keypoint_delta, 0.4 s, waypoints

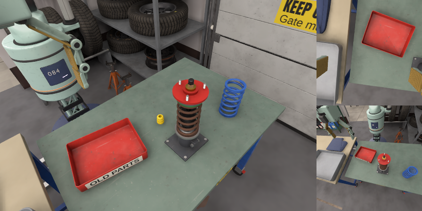R -253 252 263, -1 100 -2, 76 2 66, 176. Camera 665, -4 71 70, 100 6 0

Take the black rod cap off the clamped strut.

R613494601503504503503498504
